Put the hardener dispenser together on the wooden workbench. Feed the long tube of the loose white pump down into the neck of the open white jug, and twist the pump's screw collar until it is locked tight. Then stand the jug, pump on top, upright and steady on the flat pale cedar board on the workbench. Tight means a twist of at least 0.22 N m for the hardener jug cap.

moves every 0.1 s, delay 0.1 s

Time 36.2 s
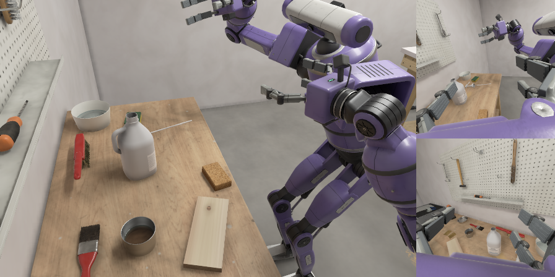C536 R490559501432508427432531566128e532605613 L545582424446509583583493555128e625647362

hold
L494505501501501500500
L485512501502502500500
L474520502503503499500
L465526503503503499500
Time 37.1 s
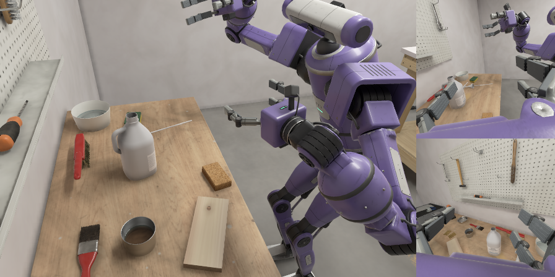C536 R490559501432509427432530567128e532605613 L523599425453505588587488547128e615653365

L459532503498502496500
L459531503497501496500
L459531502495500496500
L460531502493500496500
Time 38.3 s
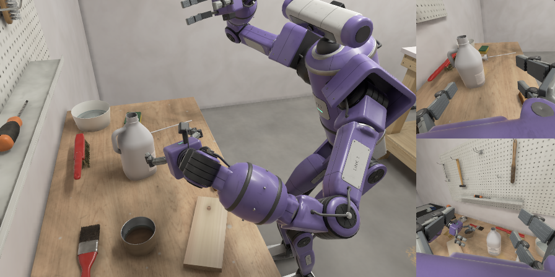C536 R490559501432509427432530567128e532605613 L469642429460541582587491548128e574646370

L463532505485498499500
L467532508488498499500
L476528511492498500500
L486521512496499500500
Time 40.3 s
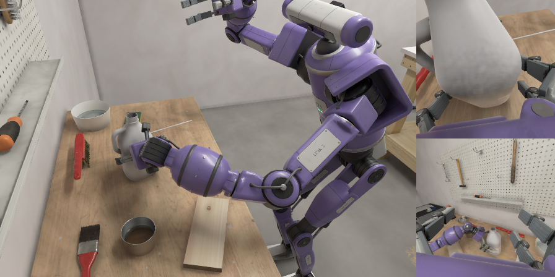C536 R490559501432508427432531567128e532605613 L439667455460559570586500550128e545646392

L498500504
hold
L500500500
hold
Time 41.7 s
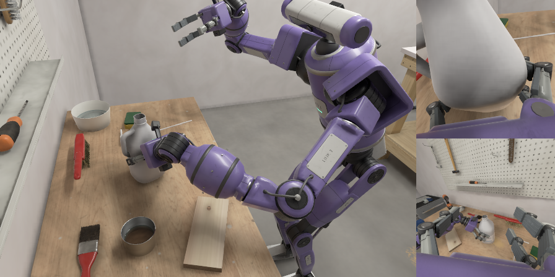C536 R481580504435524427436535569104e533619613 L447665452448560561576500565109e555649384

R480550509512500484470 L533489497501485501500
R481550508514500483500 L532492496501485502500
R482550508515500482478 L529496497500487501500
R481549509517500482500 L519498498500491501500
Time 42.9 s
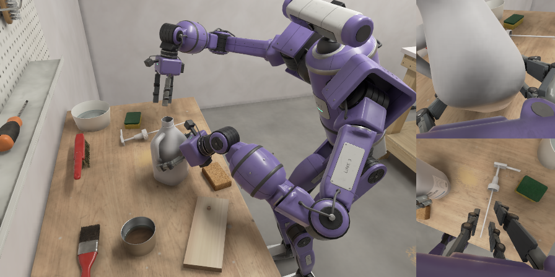C536 R454648514487597481462513592029e510615591 L467667451430559540550500587128e574656376

R496526498
R499514498
hold
hold
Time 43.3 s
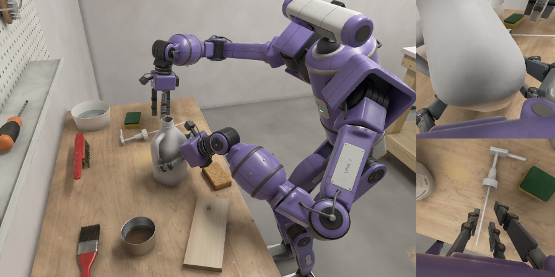C536 R452660514491599487464509593029e508619587 L468667451430559540550500587128e574657376

hold
R500508499 L506500496
R499517497 L514499492
R498524495500501500500 L520499488
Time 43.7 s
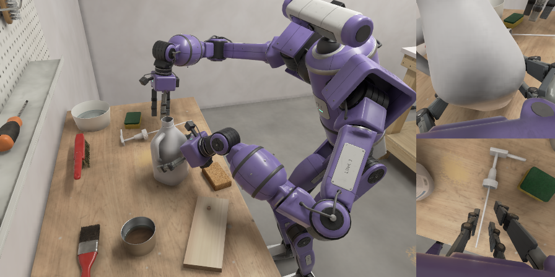C536 R452662514491599487464509593029e508620587 L469667450430559540550500587128e575656376

R497528495 L524498486
R498528496 L526496485
R498522497 L525491485501500501500
R499515498 L522480487502500503500
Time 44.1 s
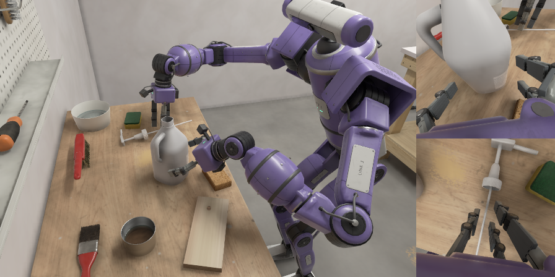C536 R451673512491599487465509593029e508625585 L479666444430559540550500587128e586654370

R499510498500500500471 L519471490502500503500
R499505499 L512471493502500503500
R499503500 L506477496501500503500
L503488498
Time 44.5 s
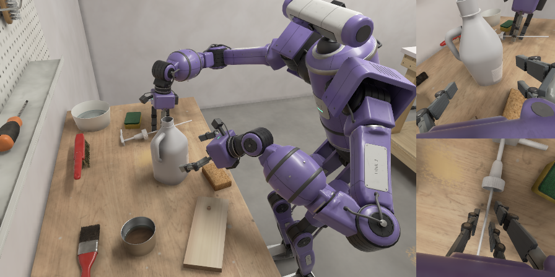C536 R451678511491599487465509593029e508628584 L487655439427554542549500587128e595648364

R500500500
L499500500
hold
hold
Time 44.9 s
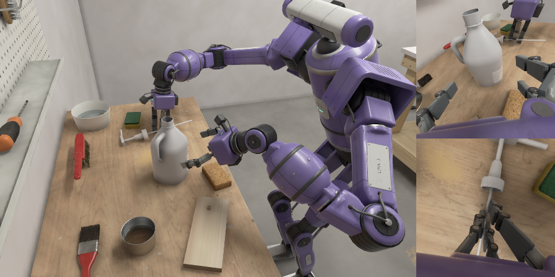C536 R450679511491599487465509593004e508628584 L488652439426553542549500587128e596647363

hold
R501489501 L502492498506498494495
R501477501 L504483497511494487487
R502466501500500501500 L505475496515490481500
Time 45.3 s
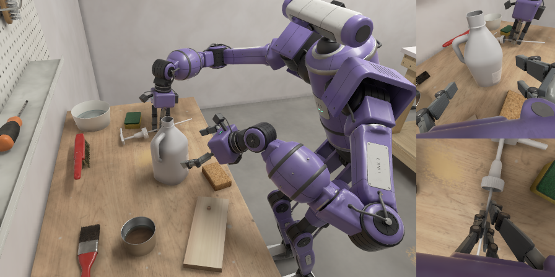C536 R451675511491599487465509593004e508627585 L488650438429555543547492588128e595646363

R503460500499498503500 L506471495518487477479
R503453495497495508500 L506469494518483475500
R503450488494492513500 L506469494516480475483e476472496
R503450482492489517500 L506469494515478477500
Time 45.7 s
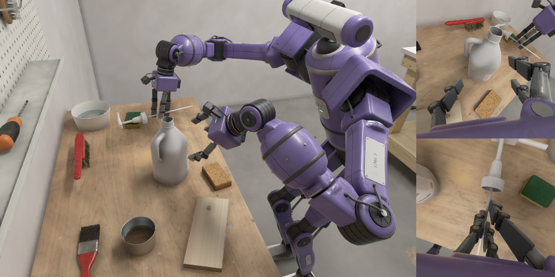C536 R452657510482597483459509591004e508620587 L491637436440566544516456588105e587638361

R504451478490486520500 L506471495514476478492
R504451475488486521500 L505472495514474479500
R504452473486486521500 L505473495514473481493
R505453471484485520500 L505474494513472482500
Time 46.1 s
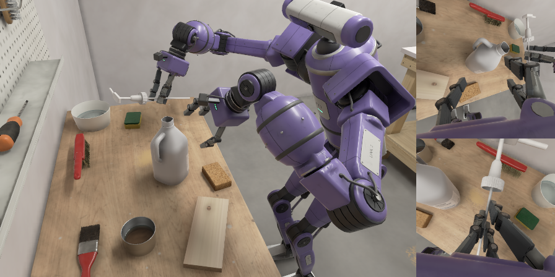C536 R454634499459583462439507579004e511615593 L494624434448576539467440573090e578625361

R506454469483485519500 L505475495514471483494
R506455467481485519500 L504475495515470485500
R506457465480485518500 L504476495515471486496
R507459462479485517500 L504476495515471486500
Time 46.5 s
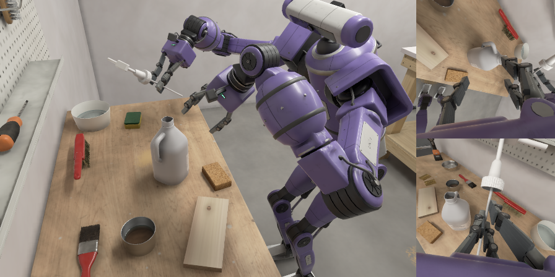C536 R457614485451555432421505561004e515617597 L496613431451580533427441534079e572615361

R508461459477484517500 L504477496516470487500
R509465457475484515500 L504477496518471488500
R510469455474484513500 L504477496519472488500
R510475452478487510500 L504478495519472489500
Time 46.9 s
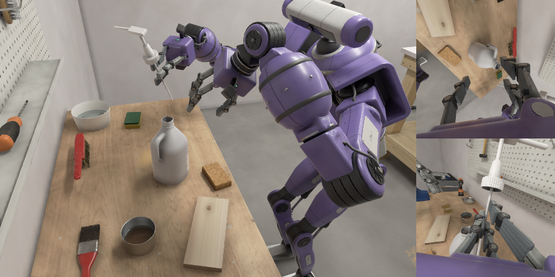C536 R461596467462516409408502539004e513630590 L498602429452581533412455482077e571607361

R509482453482490507500 L503480496518474490497
R508488464489493505500 L503485497513481493500
R505495477494497502500 L502490498508488495500
R504497484497498501500 L501492502506493497500e516478495
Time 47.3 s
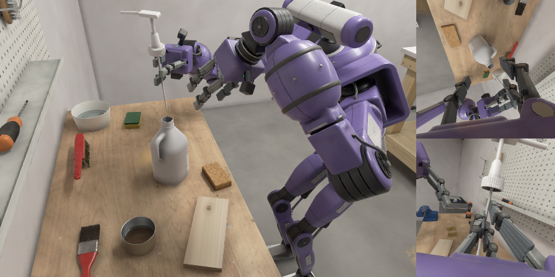C536 R465589449475491404403500525004e508643573 L500594428451580535420475445074e572602361

R503499487498498500500e497501493 L500495501505494498500e534461491
R502499493499499500500e498502494 L501497498503496499500e527471494
Re500504497 L502499498
hold
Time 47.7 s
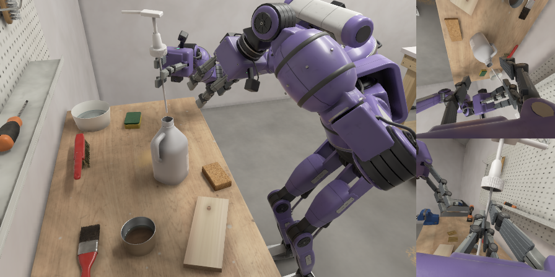C536 R466588445477488404403500524004e507645568 L500592428450579536424481437074e581591358

L499501500
hold
hold
R501504500499500500500
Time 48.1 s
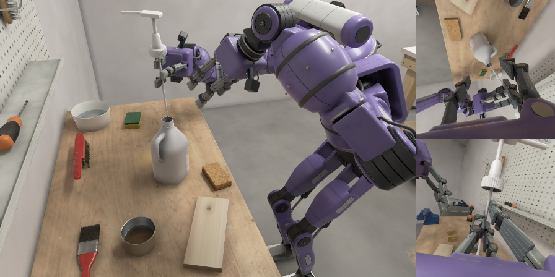C536 R466588445477488404403500524004e507645568 L500592428450579536424481438074e582591358

R500509499
R500515500
R501519502
R502519503499502501500 L498501503499499498500e502483503
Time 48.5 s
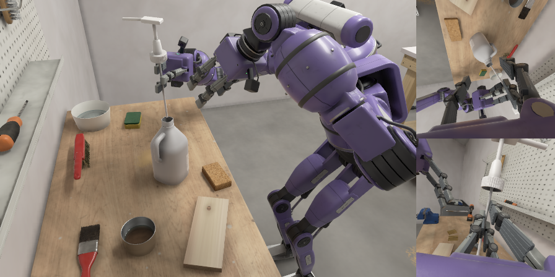C536 R466593445476487404403500524004e508647569 L500592428450579536424481438074e582591358

R502517503499505502500 L495501506498498496500e506467505
R502515504498506503500e512518501 L494500506497498495500e507460508
R502513504498505503500 L494500505497497495500e505460510
R502510502499505502500 L493499504497497495500e503461512
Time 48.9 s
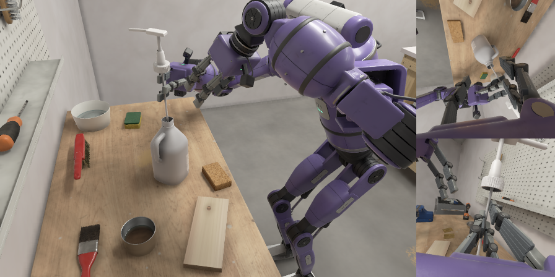C536 R467601447470484406405497530004e513655570 L498593430455584532425483436074e583579360

R502509502499505502500 L493502504497497495500e501465513
R501508502498505502500 L494501504497497495500e501465515
R501508502498504502500 L494501505497497494500e499467516
R501509503498505502500 L493501506497496494500e494470518
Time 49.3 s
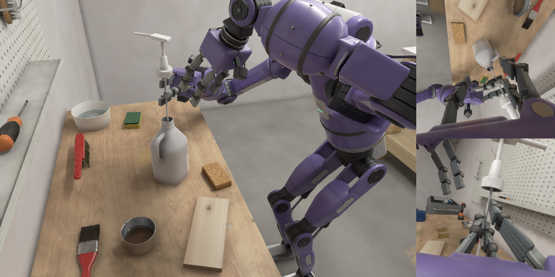C536 R468605448464481409407495537004e519664567 L495593432461588526426487434074e584563366

R502514503497508503500 L488503510495495491500e486460530
R502520504496511505500 L484503513492493487500e476451545
R501519505496511504500 L480501516490492485500e468455554
R501515504497509503500 L478502518490491485500e462467557
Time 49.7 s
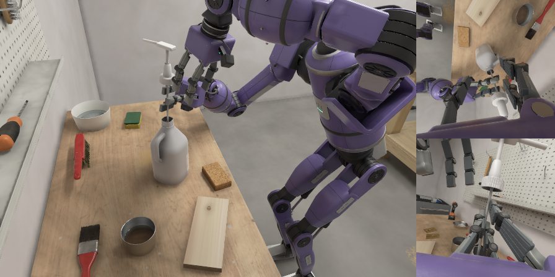C536 R469612449454474415413492549004e529676561 L489594437475596515431493428074e577545380

R500508501498505502500 L477503518492493488500e462482550
L478503518495495491500e466493541
R500501499 L479502517497497495500
L480501517
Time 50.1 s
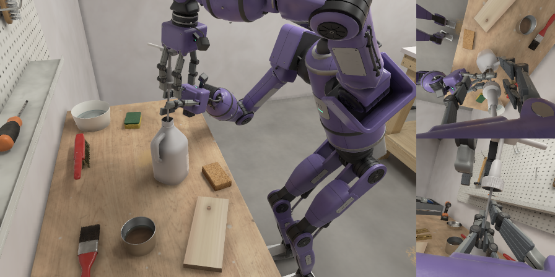C536 R469615450449471419417492555004e538684555 L479595445492600504437498422074e560536402

L484500514
L488500510500500501460
L493500505500500500460
L497501502500500500460
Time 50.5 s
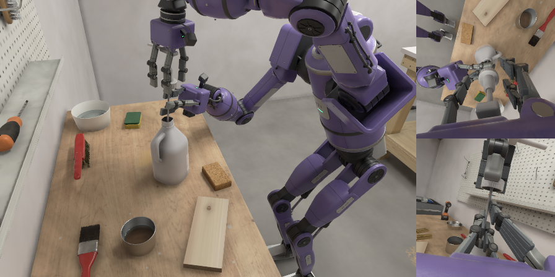C536 R469615450449471419417492555004e538684556 L472595450492600503438497422074e553537410

L499500500500500501460
L500500499500500501465
hold
L500500501
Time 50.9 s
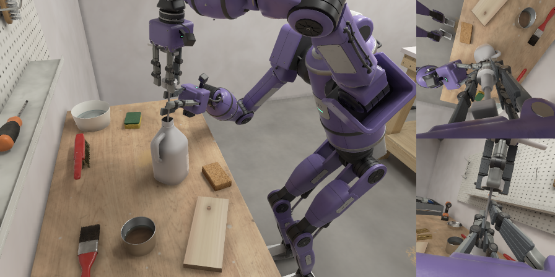C536 R469615450450471419417492555004e538684556 L471595450491600502437496422036e552537411

hold
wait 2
R499500500501501500532
R499501500
hold
